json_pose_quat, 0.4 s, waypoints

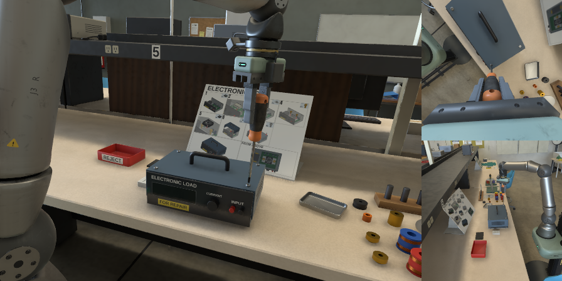R 389 -282 264, 1 0 -100, 87 -49 0, 32. Base. Camera -194 -362 388, 91 28 -30, 31 -95 6
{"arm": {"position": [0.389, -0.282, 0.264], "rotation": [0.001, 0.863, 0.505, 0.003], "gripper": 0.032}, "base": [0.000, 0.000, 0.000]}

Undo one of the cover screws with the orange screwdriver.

{"arm": {"position": [0.389, -0.284, 0.264], "rotation": [0.002, 0.998, 0.055, 0.002], "gripper": 0.022}}
